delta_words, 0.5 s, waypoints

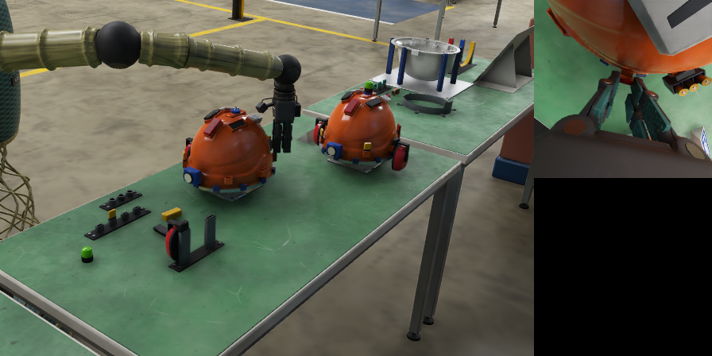R 84 748 1794, 1 100 -1, -12 1 99, 21. Base. Camera 875, 2 43 90, 100 -5 0

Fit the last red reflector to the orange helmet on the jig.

R up 1 tipaway 0 open 15 B500500500
